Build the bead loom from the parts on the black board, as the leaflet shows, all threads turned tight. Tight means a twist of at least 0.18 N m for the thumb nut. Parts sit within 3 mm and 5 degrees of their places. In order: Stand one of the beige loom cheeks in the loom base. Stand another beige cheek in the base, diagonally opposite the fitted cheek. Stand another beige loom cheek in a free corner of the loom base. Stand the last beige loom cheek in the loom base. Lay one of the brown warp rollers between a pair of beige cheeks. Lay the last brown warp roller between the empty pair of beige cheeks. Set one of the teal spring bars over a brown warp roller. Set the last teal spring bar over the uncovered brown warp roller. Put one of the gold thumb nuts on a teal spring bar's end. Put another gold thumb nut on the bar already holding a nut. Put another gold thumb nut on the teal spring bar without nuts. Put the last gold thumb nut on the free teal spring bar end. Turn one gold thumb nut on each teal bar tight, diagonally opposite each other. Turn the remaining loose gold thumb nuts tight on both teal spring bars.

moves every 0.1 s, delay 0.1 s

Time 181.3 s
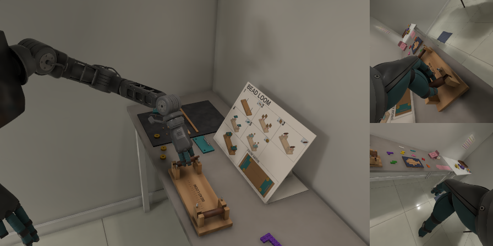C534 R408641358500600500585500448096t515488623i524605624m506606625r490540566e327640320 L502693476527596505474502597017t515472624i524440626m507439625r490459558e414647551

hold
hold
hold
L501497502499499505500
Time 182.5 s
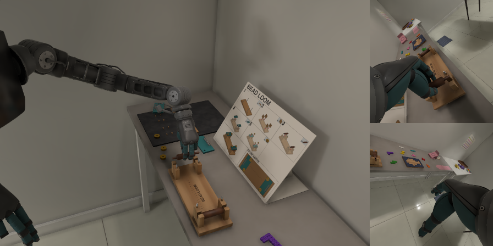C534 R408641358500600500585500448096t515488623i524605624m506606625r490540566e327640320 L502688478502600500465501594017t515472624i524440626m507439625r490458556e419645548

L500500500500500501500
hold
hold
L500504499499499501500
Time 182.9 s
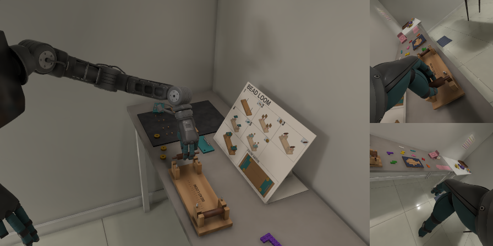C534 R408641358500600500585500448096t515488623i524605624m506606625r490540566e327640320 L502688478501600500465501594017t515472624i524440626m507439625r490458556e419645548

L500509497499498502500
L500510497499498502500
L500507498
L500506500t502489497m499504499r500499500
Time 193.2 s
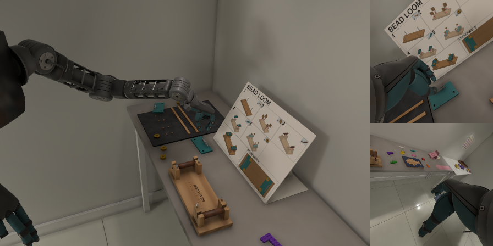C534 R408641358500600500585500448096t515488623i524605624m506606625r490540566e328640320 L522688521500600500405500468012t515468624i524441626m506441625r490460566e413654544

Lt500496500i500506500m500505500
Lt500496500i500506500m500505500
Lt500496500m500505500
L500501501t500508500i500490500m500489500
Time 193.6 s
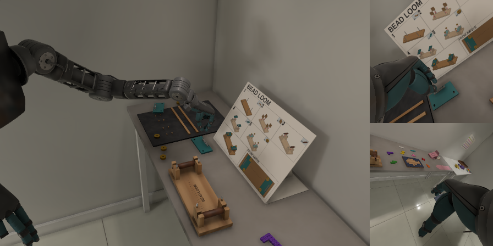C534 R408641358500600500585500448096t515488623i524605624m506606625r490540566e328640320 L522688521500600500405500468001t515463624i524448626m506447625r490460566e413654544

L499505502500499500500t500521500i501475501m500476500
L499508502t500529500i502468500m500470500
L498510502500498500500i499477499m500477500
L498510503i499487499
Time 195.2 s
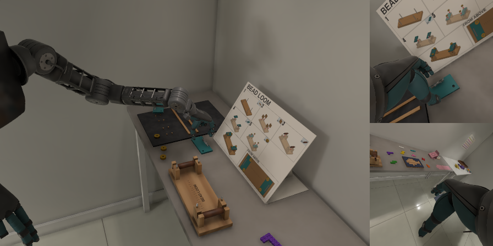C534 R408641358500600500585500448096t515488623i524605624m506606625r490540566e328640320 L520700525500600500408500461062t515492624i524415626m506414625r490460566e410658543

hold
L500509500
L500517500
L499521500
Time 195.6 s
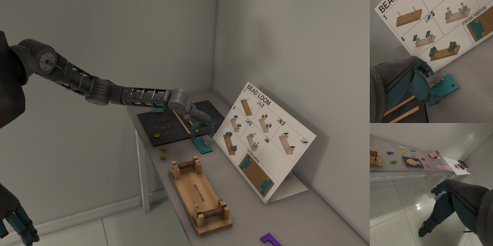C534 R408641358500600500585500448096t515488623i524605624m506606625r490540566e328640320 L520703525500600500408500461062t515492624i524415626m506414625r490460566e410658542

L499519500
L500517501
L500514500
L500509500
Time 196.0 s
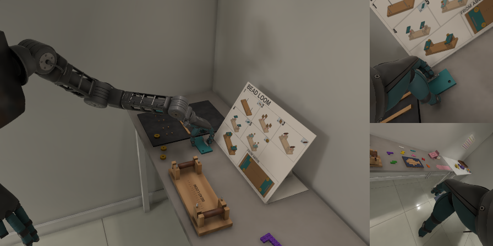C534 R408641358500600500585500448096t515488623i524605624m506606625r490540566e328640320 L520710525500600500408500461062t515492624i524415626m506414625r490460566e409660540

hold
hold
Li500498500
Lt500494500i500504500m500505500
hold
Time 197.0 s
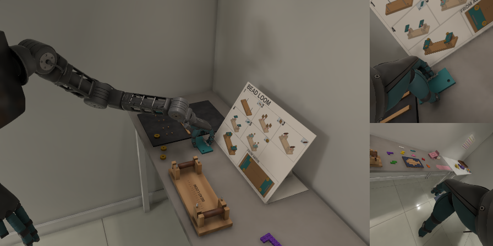C534 R408641358500600500585500448096t515488623i524605624m506606625r490540566e328640320 L520711525501600500408501461052t515487624i524419626m506420625r490460566e409660540

Li500505500
hold
Li500506500
Lt500497500i499502500m500501500
Lt500492499i499503499m500503499r500500499
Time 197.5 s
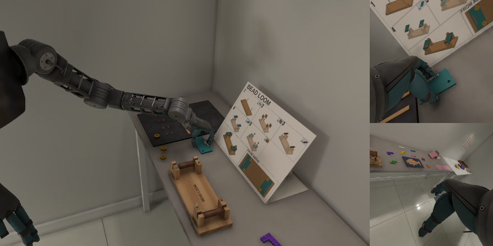C534 R408641358500600500585500448096t515488623i524605624m506606625r490540566e328640320 L520711525501600500408501461053t515488624i524421626m506419625r490460566e409660540

Lt500488499i499505499m500505499r500500497
hold
Li499508499m500505499r500500497
Lm500506499r500500497
hold
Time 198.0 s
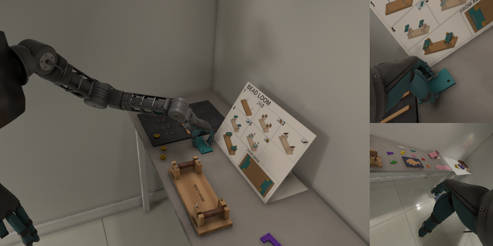C534 R408641358500600500585500448096t515488623i524605624m506606625r490540566e328640320 L520711525501600500408501461050t515486624i524421625m506421625r490459563e409660540

Lr500500497
hold
L498500500r500499497
L498489500
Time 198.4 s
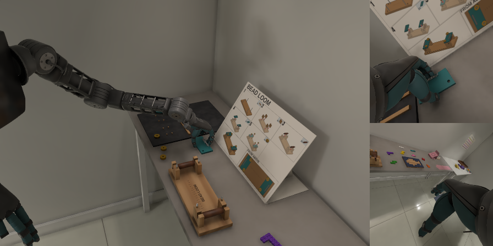C534 R408641358500600500585500448096t515488623i524605624m506606625r490540566e328640320 L520711525500600500408500461050t515486624i524421625m506421625r490459559e409660540

L499474500
L501457499t501490499m500504499r500499498
L502449496500501500500e507486511
L501450485500506500500e510485510
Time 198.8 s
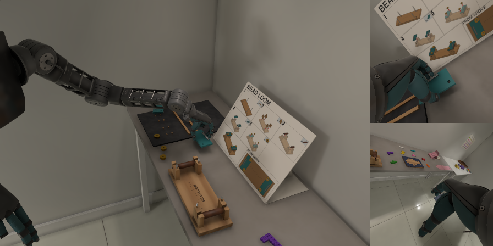C534 R408641358500600500585500448096t515488623i524605624m506606625r490540566e328640320 L520699524500600500408500462049t515486624i523422625m506422625r490458557e409659542

L501457473500512500500t500492499i500505500m500505500r500499499
L501472459500518501500t500494499i500504500m500505500
L501486456500520501500t499499501i501502501m500503501r500502510
L500497472500513500500t499500501i501503501m500503501
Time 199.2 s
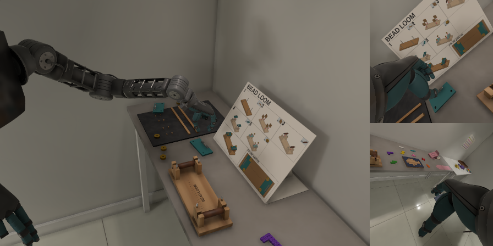C534 R408641358500600500585500448096t515488623i524605624m506606625r490540566e327640320 L520684512500600501402500480029t516474623i523431625m506429624r490457556e414654544

Li501503501m500503501
L500501501499500500500t500497500i500505500m500504500
Lt500497500i500506500m500505500
Lt500497500i500506500m500505500
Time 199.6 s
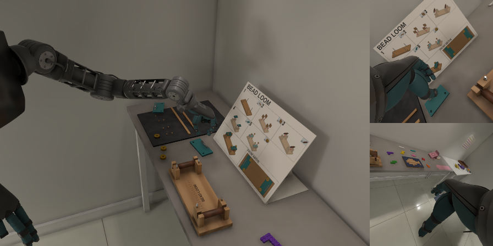C534 R408641358500600500585500448096t515488623i524605624m506606625r490540566e327640320 L520683507500600500401500487025t515474624i524435626m506432625r490460566e415653543

Lt500497500i500506500m500505500
Lt500497501i500506500m500505500
Lt500497500i500506499m500505500
Lt500496500i500506500m500505500
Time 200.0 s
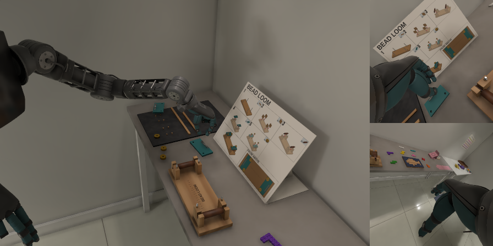C534 R408641358500600500585500448096t515488623i524605624m506606625r490540566e327640320 L520683507500600500401500487015t515470624i524442626m506439625r490460566e415653543

Lt500495500i500506500m500505500
Li500505500m500505500
Lt500496500m500505500
L500501500t500504500i500493500m500493500
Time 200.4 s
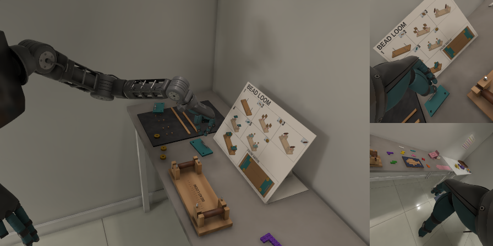C534 R408641358500600500585500448096t515488623i524605624m506606625r490540566e327640320 L520683507500600500401500487003t515465625i524449626m506445625r490460566e415653543

L500505503500497500500t500516500i500479501m500480500
L499509507500494500500t500527500i502467501m500473500
L499512509500493499500t500523500i500477500
L499512510500493499500i499484499m500486500
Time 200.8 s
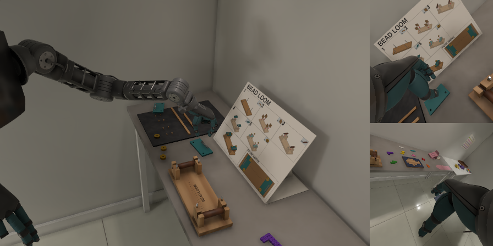C534 R408641358500600500585500448096t515488623i524605624m506606625r490540566e327640320 L520686509500600500402500482044t515483625i525424627m506424626r490460566e415654543

L499512509501493500500
L499512509501493500500
L499512509500493499500
L499512510500493499500
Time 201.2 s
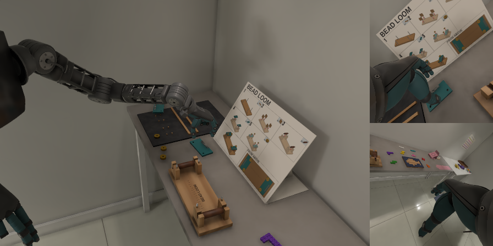C534 R408641358500600500585500448096t515488623i524605624m506606625r490540566e327640320 L520691513501600501404501472063t515492625i524415626m506415626r490460566e413656542

L499512509500493499500
L500512509500493500500
L500512509500492500500
L499511509501493499500
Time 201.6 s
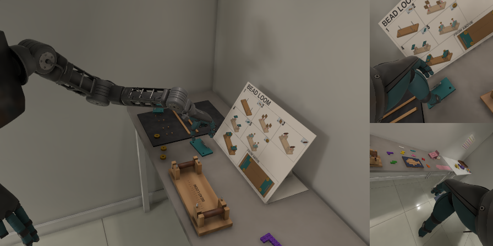C534 R408641358500600500585500448096t515488623i524605624m506606625r490540566e327640320 L519696517501600500407501462063t515492625i524415626m506414626r490460566e411658541

L499510507501494499500
L499508506500495500500
L500505504500496500500
L500503503
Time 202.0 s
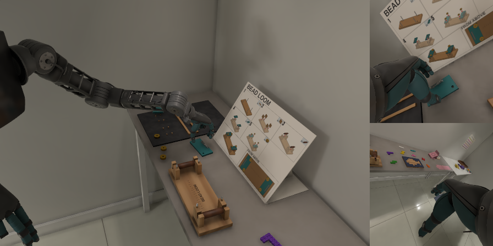C534 R408641358500600500585500448096t515488623i524605624m506606625r490540566e327640320 L519700520502600501411502454063t515492625i524415626m506414626r490460566e410660540

L500502501
hold
hold
L500509500
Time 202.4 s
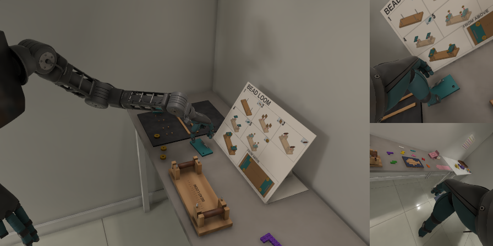C534 R408641358500600500585500448096t515488623i524605624m506606625r490540566e327640320 L519700520502600501411503454063t515492625i524415626m506414626r490460566e410660539

L499517501
L498521500
L499519500
L500517500
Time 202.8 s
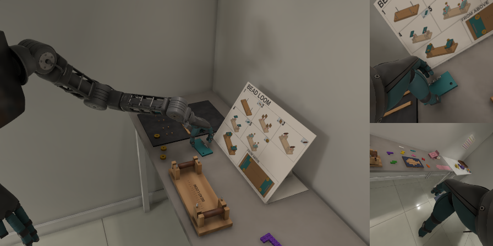C534 R408641358500600500585500448096t515488623i524605624m506606625r490540566e327640320 L519707520502600501411502454063t515492625i524415626m506414626r490460566e409661538

L500515500
L500509500
hold
hold
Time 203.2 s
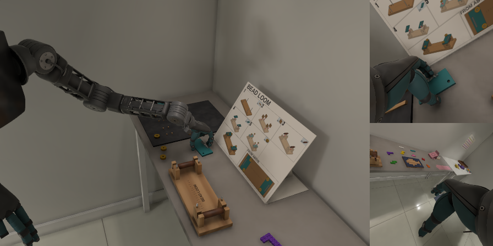C534 R408641358500600500585500448096t515488623i524605624m506606625r490540566e327640320 L519711521502600501411502454064t515494624i524415626m506414626r490460566e409662537

L498503500t500498500
Lt500493500i500504500m500505500
Lt500494500
L499502500500500500500i500504500m500505500
Li500505500m500505500
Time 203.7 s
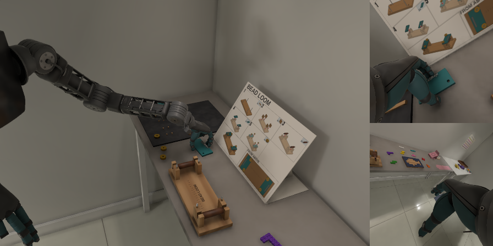C534 R408641358500600500585500448096t515488623i524605624m506606625r490540566e327640320 L519711520502600501411502454059t515493624i524418626m506419626r490460566e409662537

Lt500494500i500505500m500505500
Li500505500m500505500
Lt500499500i500506500m500506500
Li500506500m500506500
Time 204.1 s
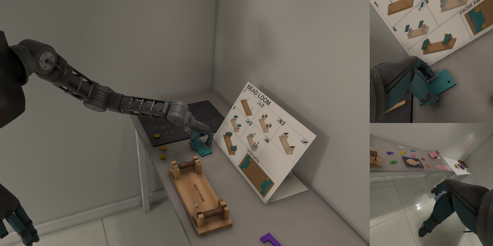C534 R408641358500600500585500448096t515488623i524605624m506606625r490540566e327640320 L519711520502600500411502454053t515491624i524423626m506423626r490460566e409662537

Lt501496500i500502499m500501499
L499501500t501488500i500503499m500503499r500500498
L498501500500500501500t501480499i499505499m500505498r500500497
Lt501479498i499508499m500507498
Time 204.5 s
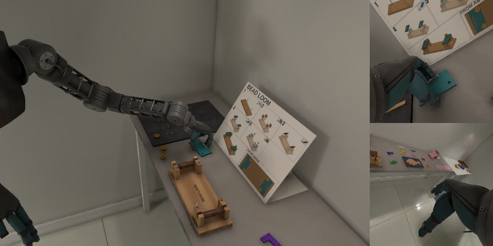C534 R408641358500600500585500448096t515488623i524605624m506606625r490540566e327640320 L519711520501600500411501454050t515490625i524425625m507425625r490459564e409662537

Li499509499m499509498r500500497
Lt501480497i499510498r500500497
hold
Lr500500497
hold
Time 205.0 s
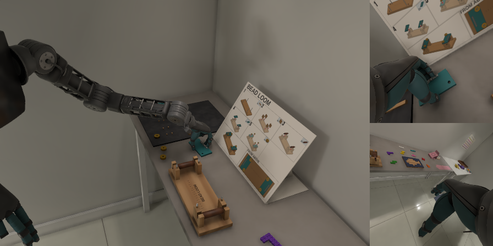C534 R408641358500600500585500448096t515488623i524605624m506606625r490540566e327640320 L519711520501600500411501453049t515489624i524425625m506425625r490459560e409662537

hold
L500500500r500499498
L500498500
L500497500
L500495500r500499498
L500494500
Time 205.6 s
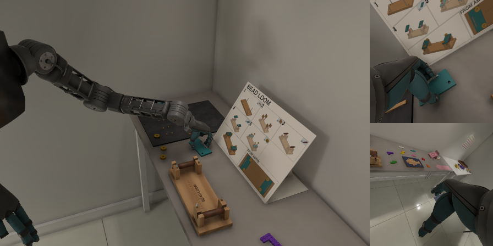C534 R408641358500600500585500448096t515488623i524605624m506606625r490540566e327640320 L519711521501600501411501453049t515489624i524425625m506425625r490458557e409662537

L500493500
L500492500
L501491500
L501492500
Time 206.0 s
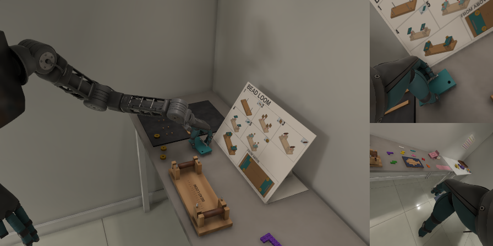C534 R408641358500600500585500448096t515488623i524605624m506606625r490540566e327640320 L519708520501600501411501454049t515489624i524425625m506425625r490458556e409661538

L500493500
hold
L500498500
Le501498503
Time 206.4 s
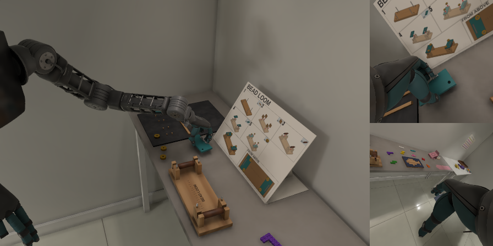C534 R408641358500600500585500448096t515488623i524605624m506606625r490540566e327640320 L519705520501600501411501454049t515489624i524425625m506425625r490458556e409661538

Lt500481498m500509498r500499500
L500500501
hold
L500498500
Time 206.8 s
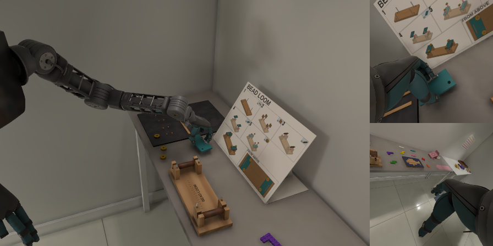C534 R408641358500600500585500448096t515488623i524605624m506606625r490540566e328640320 L519705521501600501411501453049t514489624i524425625m506425625r490457555e410661539

L500490500
L500479500
L501469498
L501463495500502500500
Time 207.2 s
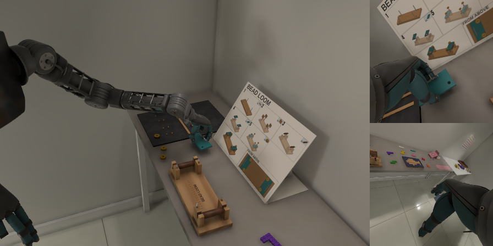C534 R408641358500600500585500448096t515488623i524605624m506606625r490540566e328640320 L519699521501600501411501453049t514489624i524425625m506425626r490457556e410659540

L501463486500507500500
L501467476500512500500
L501477465500517501500
L501487458500520501500e511493499
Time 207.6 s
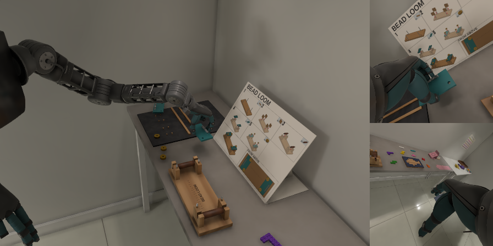C534 R408641358500600500585500448096t515488623i524605624m506606625r490540566e328640320 L519686515502600501408502462049t514489624i524425625m506425626r490457556e413657541

L502495456500522501500
L502499455500523500500
L502500455499523500500
L501500454499522500500
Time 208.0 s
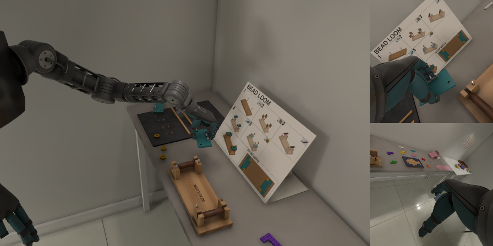C534 R408641358500600500585500448096t515488623i524605624m506606625r490540566e328640320 L520683497501600501400501492049t514489624i524425625m506425626r490457556e418655540

L502500455500522501500
L502501455500522501500
L502500455499522500500t502480498i499509499
L501500455499522500500
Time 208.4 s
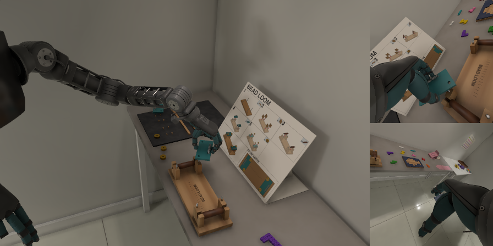C534 R408641358500600500585500448096t515488623i524605624m506606625r490540566e328640320 L521683476500600501404500528049t514489624i524425625m506425626r490457556e425654532

L501500455500523500500
L502500455500523500500
L502500455500522500500
L501500455500522500500
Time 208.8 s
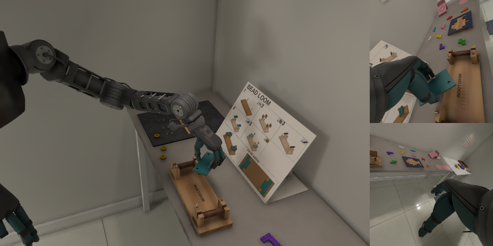C534 R408641358500600500585500448096t515488623i524605624m506606625r490540566e328640320 L522683457501600501418500557049t514489625i523425626m506425626r490457556e432653523

L501499455500522500500
L502499455500522500500
L502499455500522500500
L501500456500522500500
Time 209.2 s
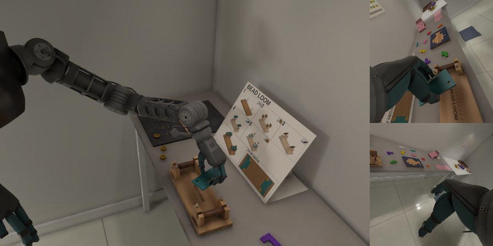C534 R408641358500600500585500448096t515488623i524605624m506606625r490540566e328640320 L522683440501600501437500578049t514489625i523425626m506425626r490457556e438651513

L501500461500520500500
L501500468500516500500
L501502479500510500500
L501505489500505500500
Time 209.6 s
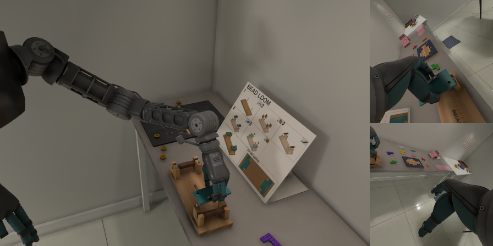C534 R408641358500600500585500448096t515488623i524605624m506606625r490540566e328640320 L523683424501600501461499592049t514489625i523425626m506425626r490457556e444647498

L500506496500503500500
L500504498
hold
hold
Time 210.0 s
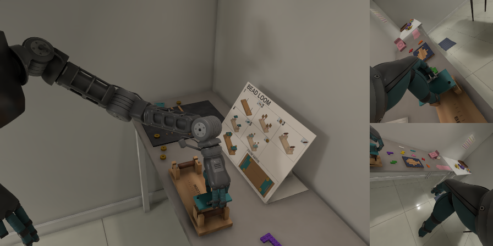C534 R408641358500600500585500448096t515488623i524605624m506606625r490540566e327640320 L523685420501600501467499594049t514489625i523425626m506425626r490457556e444646495

hold
L500504499500500502500
L501508498500500504500
L501508498
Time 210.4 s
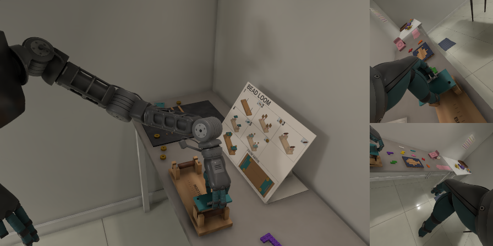C534 R408641358500600500585500448096t515488623i524605624m506606625r490540566e327640320 L523686420500600501467499594049t514489625i523425626m506425626r490457556e444646494

L500506499
L500504501
L500503501
hold
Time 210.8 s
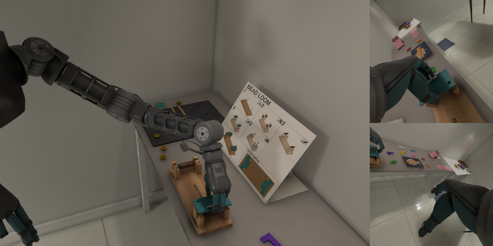C534 R408641358500600500585500448096t515488623i524605624m506606625r490540566e327640320 L523688420498600501467498594049t514489625i523425626m506425626r490457556e445645492

L500501500
L499501500
L499502499
hold
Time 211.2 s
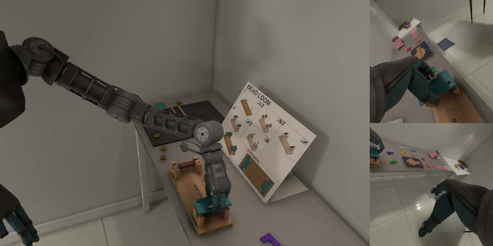C534 R408641358500600500585500448096t515488623i524605624m506606625r490540566e327640320 L523689420498600501467498594049t514489625i523425626m506425626r490457556e444646493

L501501499
L501501500
L501501500
hold
L500501500
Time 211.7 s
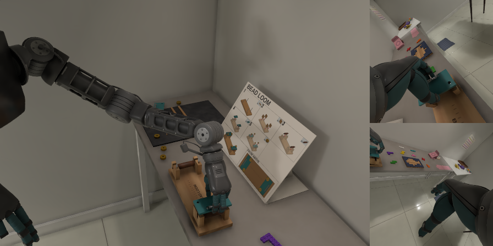C534 R408641358500600500585500448096t515488623i524605624m506606625r490540566e327640320 L523689420498600501467498594049t514489625i523425626m506425626r490457556e445645492

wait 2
L500498500
L500496500
L500495500
L501496500
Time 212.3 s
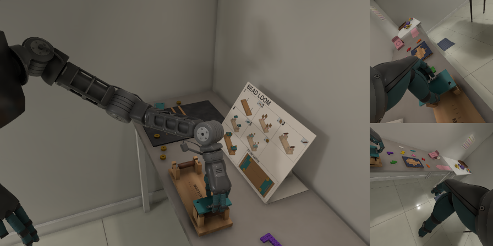C534 R408641358500600500585500448096t515488623i524605624m506606625r490540566e327640320 L523688420498600501467498594041t515484624i523428625m506428625r490457556e445645492

L500498500t502482497i500511498m500510498
hold
hold
Lt502480496i499509498
